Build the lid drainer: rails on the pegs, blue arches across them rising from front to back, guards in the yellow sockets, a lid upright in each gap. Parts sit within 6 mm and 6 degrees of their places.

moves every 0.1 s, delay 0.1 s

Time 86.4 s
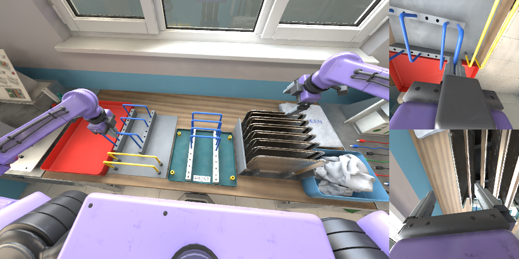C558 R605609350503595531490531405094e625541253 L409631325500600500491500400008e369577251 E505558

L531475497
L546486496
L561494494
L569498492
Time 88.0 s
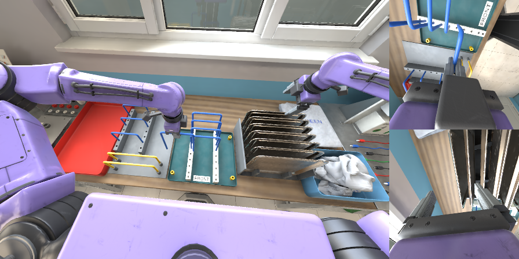C558 R605609349503595531490531405094e625541253 L492623316499600500491500400008e414543302 E505558

L567501492e563497518
L556503494e553499512
L539510496e538505509
L523517498e524511508
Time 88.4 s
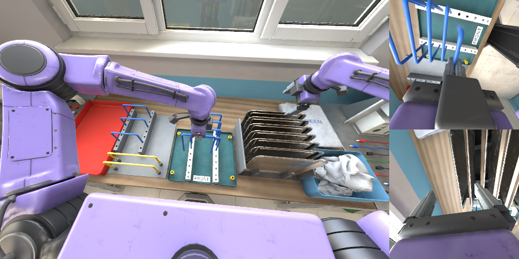C558 R605609349503595531490531405094e624541253 L509624314499600500491499400008e432542307 E505558

L510519500e512511506
L503516500
L501511501
L500508500
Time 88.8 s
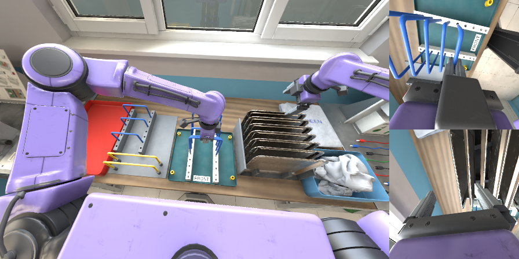C558 R605609349503595531490531405094e625541253 L514629314500600500491500400008e436545308 E505558

L500506500
L500505500
hold
hold
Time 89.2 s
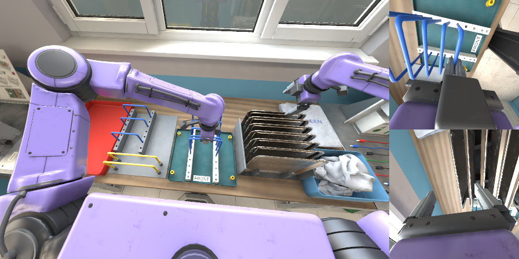C558 R605609349503595531490531405094e625541253 L514632314500600500491500400008e436546309 E505558

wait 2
L500501500
L500503500500501500500
L500506500
L500507500
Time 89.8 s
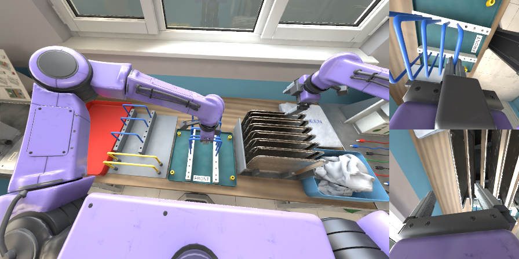C558 R605609349503595531490531405094e625541253 L514632314500600500491500400008e436546309 E505558

L499509500
L500509500
hold
hold
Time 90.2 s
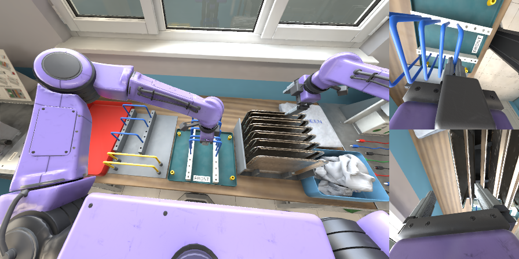C558 R605609349503595531490531405094e625541253 L514635314500600500490500400008e437548310 E505558

hold
hold
L499509499
L499517499e501511504
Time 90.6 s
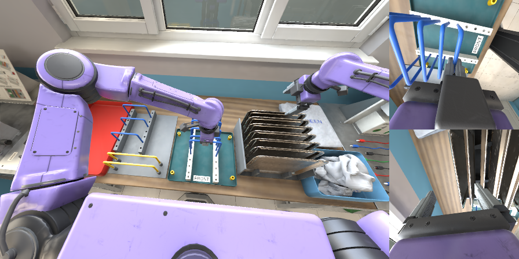C558 R605609349503595531490531405094e625541253 L514636314500600500491500400008e437548310 E505558

L499523500
L500523500
L500518500
L500512500501500500514
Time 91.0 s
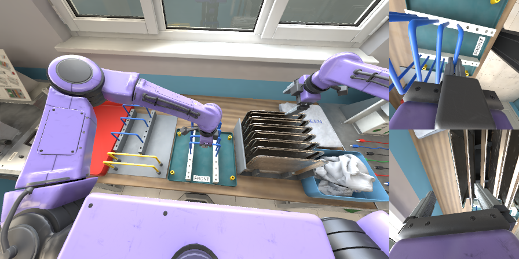C558 R605609349503595531490531405094e625541253 L514643314500600500491500400008e438552311 E505558

L500506499
hold
hold
L499499500
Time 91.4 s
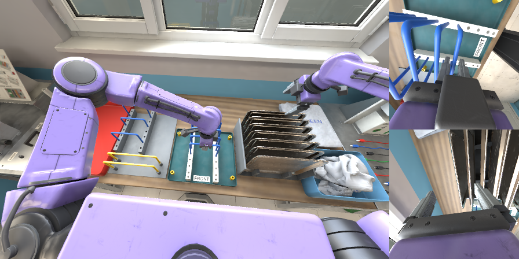C558 R605609350503595531490531405094e625541253 L514645314500600500491500400022e439552311 E505558

L499489500
L497477500
L488466501e480484493
L475462502
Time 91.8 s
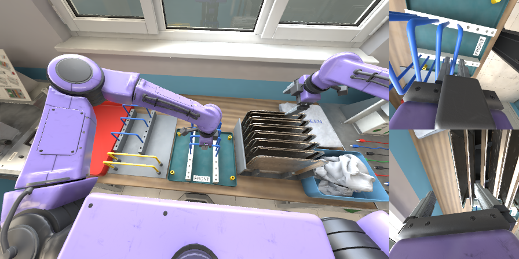C558 R605609349503595531490531405094e625541253 L513639314500600501491501400022e436549310 E505558

L458465504
L444472507
L436479511e435495479
L433485517499500500508e435503476
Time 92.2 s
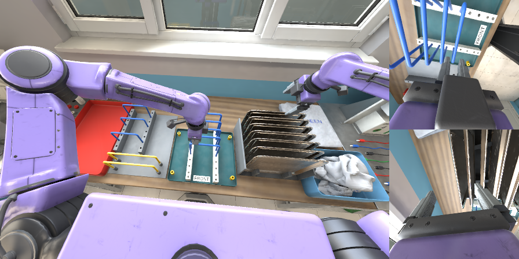C558 R605609349503595531490531405094e625541253 L498629316501600501491501400022e420544305 E505558

L434489525e441510476
L437494533e448512476
L440497539e456514478
L442499543500500501500e464515481
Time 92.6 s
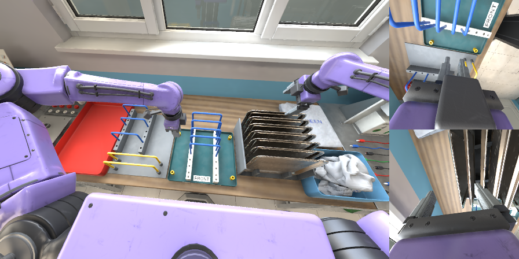C558 R605609350503595531490531405094e625541253 L478626325501600500491500400022e402548297 E505558

L443500545e470515483
L443500546e475515485
L443501547
L443501547
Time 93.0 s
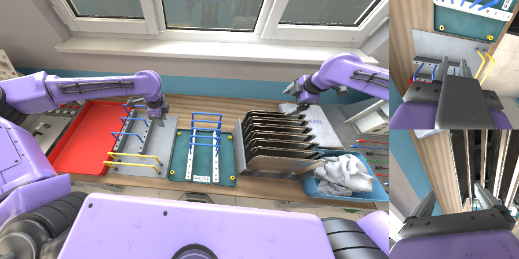C558 R605609349503595531490531405094e625541253 L460626339501600500491500400030e393553292 E505558

L443501547
L443500547
L444500546e496511500
L444500546e499511503
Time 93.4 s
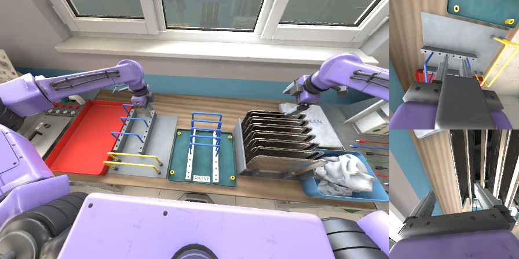C558 R605609349503595531490531405094e625541253 L443626354501600500491500400030e390556291 E505558

L444500546e503511507
L445501546e507509510
L448502543e509509511
L454505539
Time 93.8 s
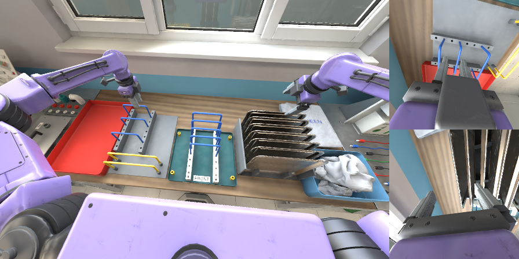C558 R605609349503595531490531405094e625541253 L425627369501600499491499400030e391559293 E505558

L463511531
L473519524
L483525515
L491526509
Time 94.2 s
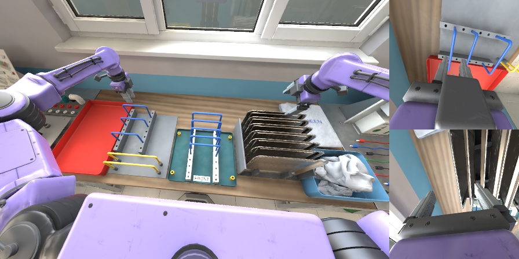C558 R605609349503595531490531405094e625541253 L415631377501600499491500400030e395563297 E505558

L496520504
hold
hold
hold
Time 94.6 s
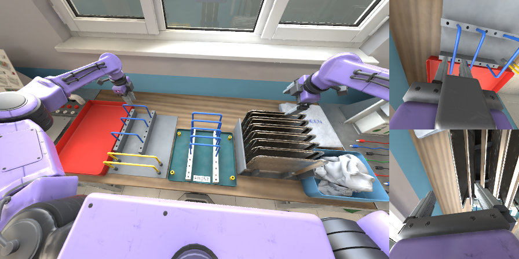C558 R605609349503595531490531405094e625541253 L414636378500600500491500400030e396564298 E505558

hold
L500511500
L500522500
L500531500
L500531500500500500490
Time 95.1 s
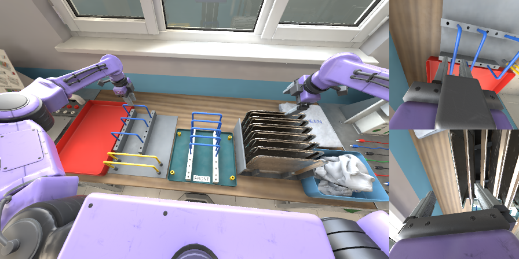C558 R605609350503595531490531405094e625541253 L414640378500600500491500400030e396566299 E505558

L500523500
L499515500
Le500506501
hold
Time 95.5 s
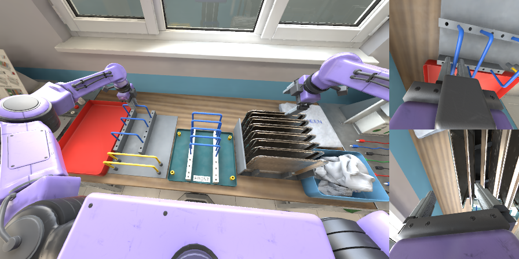C558 R605609349503595531490531405094e625541253 L414648378500600500491500400020e397569300 E505558

hold
L500500500500500500480
hold
hold
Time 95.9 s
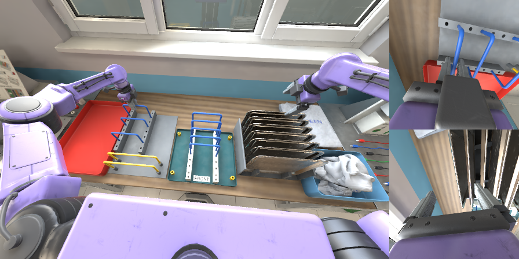C558 R605609349503595531490531405094e625541253 L414648379500600500491500400008e397570300 E505558

hold
L500498499
L500488499
L500475500
L500460500
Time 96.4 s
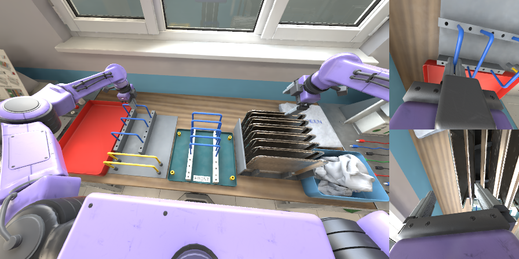C558 R605609349503595531490531405094e625541253 L414645378500600500491500400008e397568299 E505558

L501451500
L506452499
L515460498e501485498
L531474497e505489501
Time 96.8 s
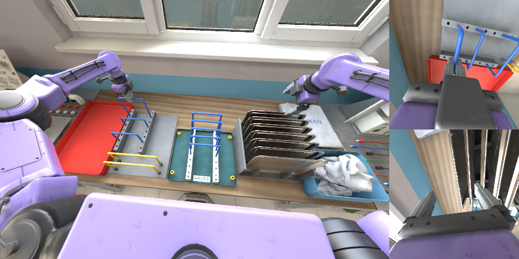C558 R605609350503595531490531405094e625541253 L415631378500600500491500400008e396562298 E505558

L547486496e511492507
L560494495e517492511
L568498493e520492512
L570499486e519491511
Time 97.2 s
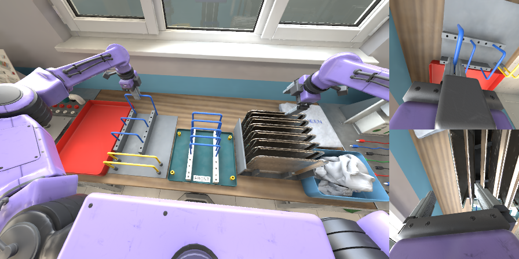C558 R605609349503595531490531405094e625541253 L432627377500600500491500400008e400559300 E505558

L568500476e513490506
L557500461e501488497
L546500447e490489490
L537499437
